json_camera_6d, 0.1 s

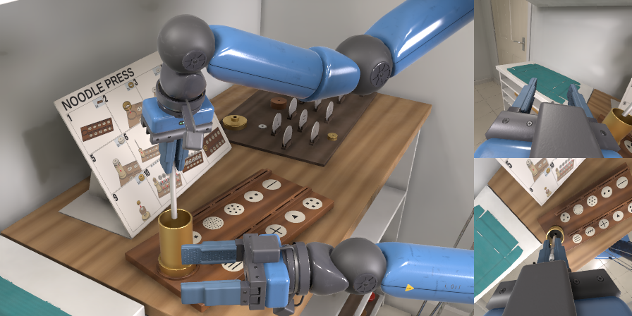R -103 5 849, -17 69 71, 88 -22 42, 10. L -61 150 694, -100 3 -8, -8 -50 86, 63. Base. Camera 670, 1 -86 -50
{"right": {"position": [-0.103, 0.005, 0.849], "rotation": [-0.441, -0.693, 0.571, 0.882, -0.216, 0.419], "gripper": 0.010}, "left": {"position": [-0.061, 0.150, 0.694], "rotation": [0.018, -0.865, -0.501, -0.082, -0.501, 0.862], "gripper": 0.063}, "base": [0.000, 0.000, 0.000]}

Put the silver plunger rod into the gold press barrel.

{"right": {"position": [-0.096, 0.028, 0.863], "rotation": [-0.421, -0.704, 0.572, 0.878, -0.159, 0.451], "gripper": 0.000}, "left": {"position": [-0.061, 0.150, 0.694], "rotation": [0.018, -0.865, -0.501, -0.082, -0.501, 0.862], "gripper": 0.063}, "base": [0.000, 0.000, 0.000]}
